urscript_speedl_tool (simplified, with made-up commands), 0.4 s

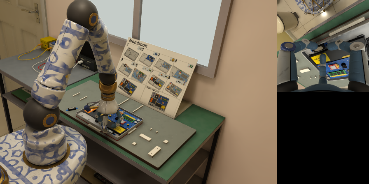R -85 774 992, 2 99 -12, 13 12 98, 29, tips 0 -23 133, 18 10 132, -21 12 133. Base. Camera 812, 3 50 86, 100 -7 0

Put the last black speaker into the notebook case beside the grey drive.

speedl(in_tool([-0.002, -0.003, -0.030, 0.00, 0.00, 0.00]), a=5)
rq_move(207)
set_thumb([0.000, 0.003, -0.001])
set_index([0.000, 0.000, 0.000])
set_middle([0.003, -0.003, 0.001])
set_base([0.000, 0.000, 0.000])
